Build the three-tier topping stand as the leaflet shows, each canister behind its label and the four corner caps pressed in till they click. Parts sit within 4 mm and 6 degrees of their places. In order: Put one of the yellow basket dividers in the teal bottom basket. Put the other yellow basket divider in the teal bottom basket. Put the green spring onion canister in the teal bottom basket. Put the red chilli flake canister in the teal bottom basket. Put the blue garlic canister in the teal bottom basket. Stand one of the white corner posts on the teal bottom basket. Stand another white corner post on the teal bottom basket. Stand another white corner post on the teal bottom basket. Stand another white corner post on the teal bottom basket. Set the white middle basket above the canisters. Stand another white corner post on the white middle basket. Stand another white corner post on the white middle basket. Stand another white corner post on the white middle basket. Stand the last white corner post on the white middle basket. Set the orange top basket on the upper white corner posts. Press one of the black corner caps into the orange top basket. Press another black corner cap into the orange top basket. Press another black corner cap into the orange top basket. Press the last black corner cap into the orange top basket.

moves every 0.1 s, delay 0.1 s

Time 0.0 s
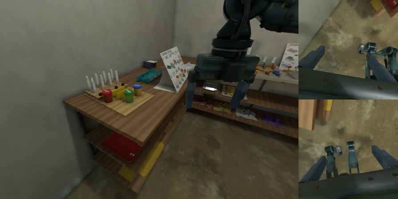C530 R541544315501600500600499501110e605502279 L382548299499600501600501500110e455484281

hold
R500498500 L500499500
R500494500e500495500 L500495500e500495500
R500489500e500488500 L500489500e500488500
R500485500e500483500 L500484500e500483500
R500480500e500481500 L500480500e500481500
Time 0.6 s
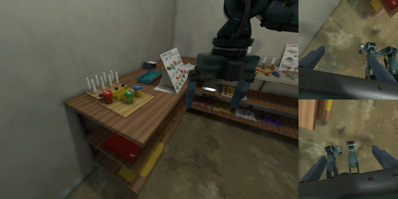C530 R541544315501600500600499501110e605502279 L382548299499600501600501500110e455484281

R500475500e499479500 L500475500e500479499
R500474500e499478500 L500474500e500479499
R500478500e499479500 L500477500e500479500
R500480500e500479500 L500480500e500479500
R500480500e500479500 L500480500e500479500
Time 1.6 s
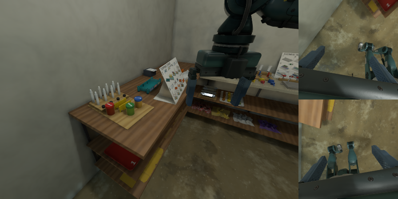C530 R541542315501600500600499501110e605502278 L382547299499600501600501500110e455484281

R500481500e500481500 L500481500e500480500
R500481500e500481500 L500480500e500480500
R500480500e500481500 L500480500e500480500
R500480500e500480500 L500480500e500480501
R500480500e500480500 L500480500e500480501
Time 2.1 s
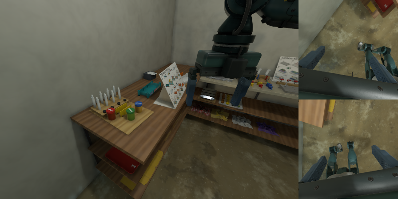C530 R541542315500600500600500501110e605502279 L382547299499600501600501500110e455484281

R500481500e500480500 L500481500e500480500
R500480500e500480500 L500480500e500480500
R500480500e500480500 L500480500e500480500
R500482500e501481500 L500482500e500480501
R500487500e501482500 L500487500e499481501
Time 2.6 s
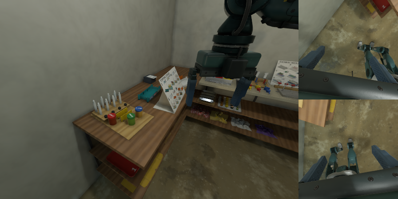C530 R541543315500600500600500501110e605502279 L382547299499600501600501500110e455484281

R500493500e501489500 L500493500e499488501
hold
R500499500
hold
hold
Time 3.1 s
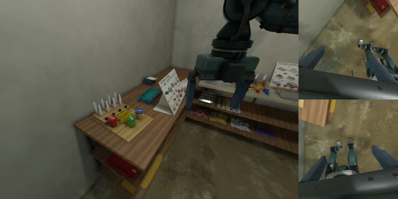C530 R541544315501600500600499501110e605503279 L382549299499600501600501500110e455484281

hold
L490506500501498498500
L480513499503496496500
L468523498505495494500
L461529496505494492500
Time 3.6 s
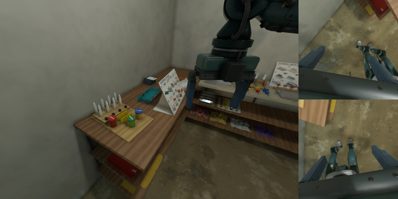C530 R541544315500600500600500501110e605503279 L374554298505600505600495505110e444485283

L458532493506493492500e440506499
L459533490506492493500e442508494
L461533488506492494500
L461534485507492494500
L462533483507492495500
